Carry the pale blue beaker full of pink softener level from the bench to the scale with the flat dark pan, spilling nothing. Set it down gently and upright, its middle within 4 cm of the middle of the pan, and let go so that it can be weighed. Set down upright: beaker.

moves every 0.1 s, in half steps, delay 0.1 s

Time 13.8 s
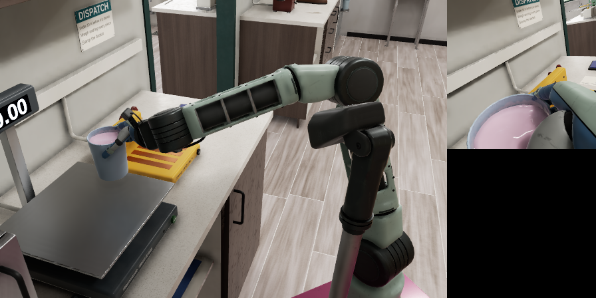C531 R432627465417556495494499600081t509495604i517593602m503588605r489587603l476589584e575587471

R460518433501488502500
R467520445500490500500
R476520453500492500500
R485518469500494500500
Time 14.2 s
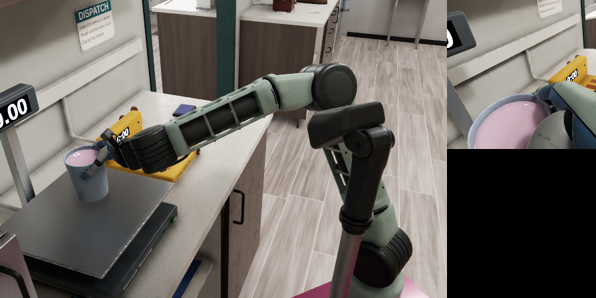C531 R424632451418556489486499599081t509495604i517593602m503588605r489587603l476589584e562593474

R492516479501496502500
R497512490
R501508496
R503508497
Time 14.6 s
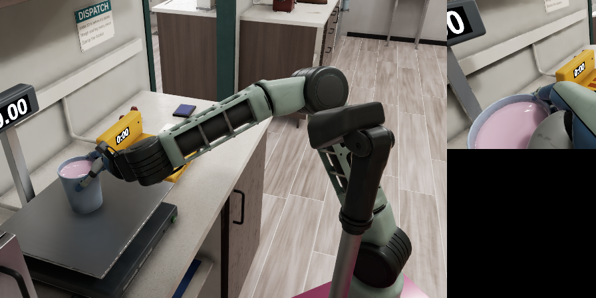C531 R421636448417555487483498599081t509495604i517593602m503588605r489587603l476589584e557595474

R503508497
R502506499
R502506499
R504502499
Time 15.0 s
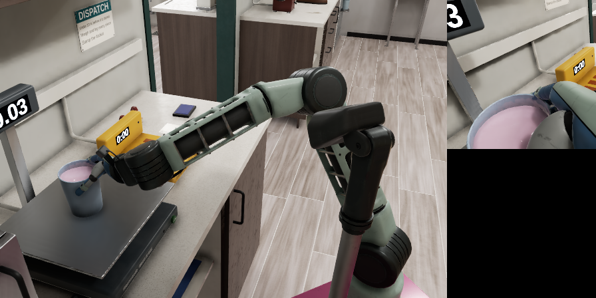C531 R421639448417555487483499599081t510495604i517593602m503588605r489587603l476589584e557595474

hold
hold
Rt502534501i500481505
hold
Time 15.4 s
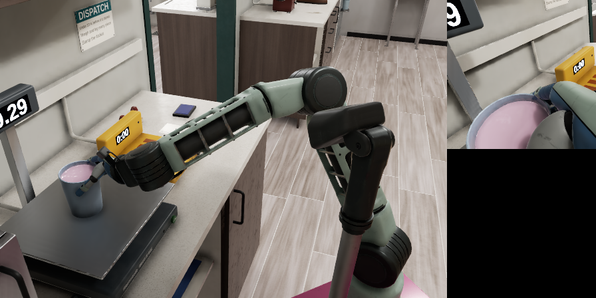C531 R422639448417555487483499599081t510495604i517593602m503588605r489587603l476589584e557595474

R501500498t501519503i500490504m500493501r500498500
R501502498500500500500t500502500i500499500m500499500r500499500
R502502499t500499500i500501499m500501500r500501500l500501499
R504500499t500498500i500501499m500503499r500503500l500503498
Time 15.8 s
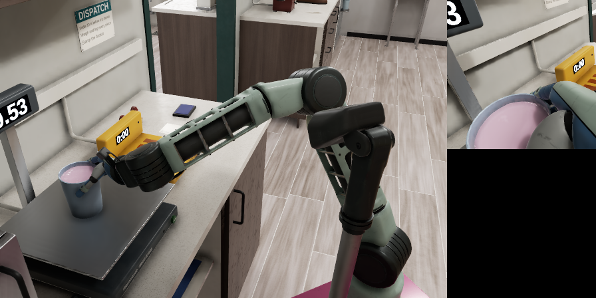C531 R421640448418555487483499599081t510493604i517595601m503589605r489587602l476589584e557595474

R504500499t500498499i500503498m500504498r500504499l500504497
R504498499t500495498i500506496m500507496r500507496l500507495
R508498500t501486493i500514489m500510493r500513492l499511491
R513494500t500479488i500512491m500517489r501515490
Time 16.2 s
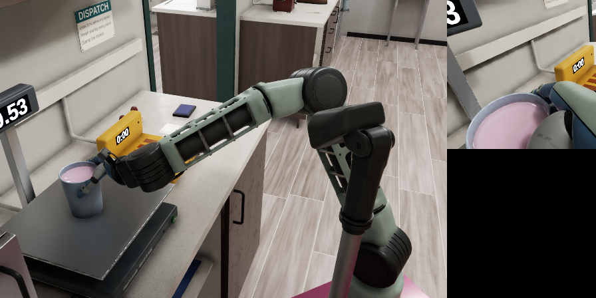C531 R422640448418555487483499599081t511489603i517600598m503595602r489593600l476595580e557595474

R521490502t501483489r501515489l498507492
R537482504t502490492m501509493l499504495
R552468506r500505496l499503496
R562456507t501498497
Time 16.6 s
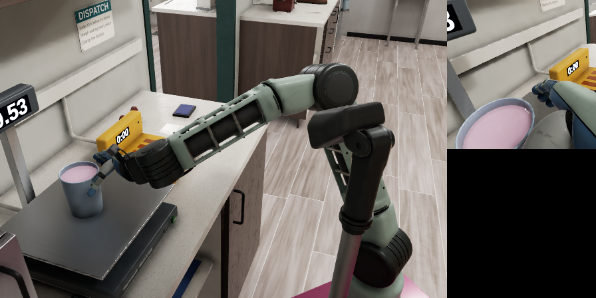C531 R428638449417555487483499599081t512469591i517610590m503610592r490610589l475603573e562592473

R565446508
R564440511t499500499
R559440508t500500499
R547448505
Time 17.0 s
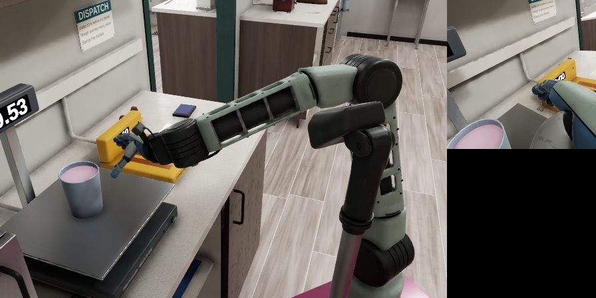C531 R442626451417555487483499599081t513469589i517610590m504611591r490610588l475604571e581584463

R532462503
R521474502
R513484500
hold
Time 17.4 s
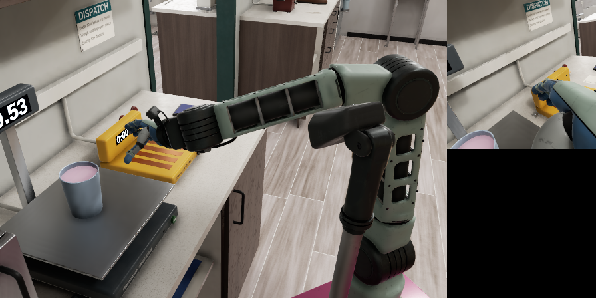C531 R448619452418555487483499599081t513469589i517610590m504611591r490610588l474604571e594581449

hold
hold
hold
hold
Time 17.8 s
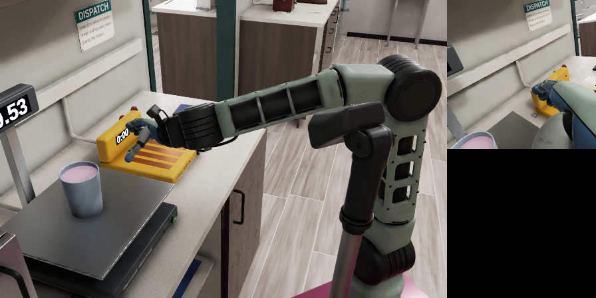C531 R448619452418555487483499599081t513469589i517610590m504611591r490610588l474604571e594581447

hold
hold
hold
hold
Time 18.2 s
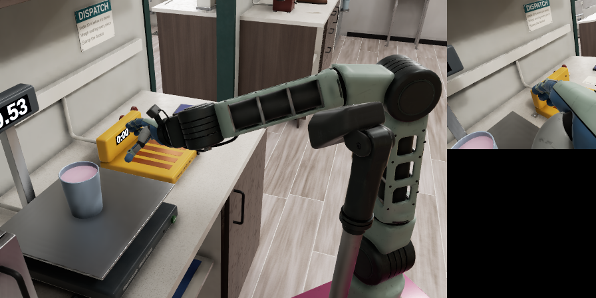C531 R448619452418555487484499599081t513469589i517610590m504611591r490610588l474605571e594581448

hold
hold
hold
hold
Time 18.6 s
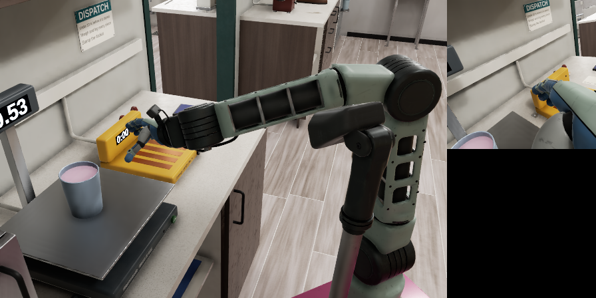C531 R448619452418555487484499599081t513469589i517610590m504611591r490610588l474605571e594581448

hold
hold
hold
hold
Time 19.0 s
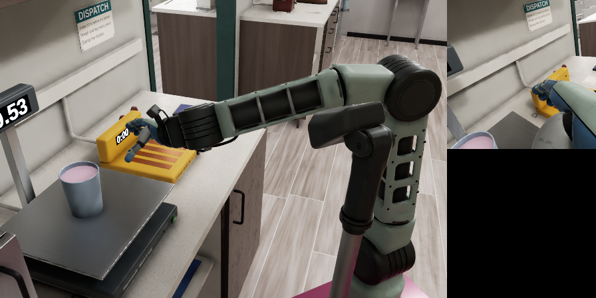C531 R448619452418555487484499599081t513469589i517610590m504611591r490610588l474605571e594581448

done
